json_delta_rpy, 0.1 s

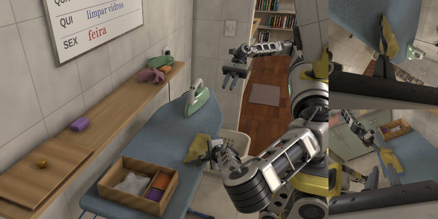R 340 -191 1131, 19 82 -53, 97 -23 0, 24. L 362 71 943, 39 -68 -62, 31 -54 78, 3. Base. Camera 236 941 1653, 30 -81 -50, -94 -33 -2

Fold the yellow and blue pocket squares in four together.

{"left": {"position": {"x": 1.3, "y": -2.3, "z": 5.9}, "rotation": {"roll": 1.1, "pitch": 0.6, "yaw": -0.4}}}
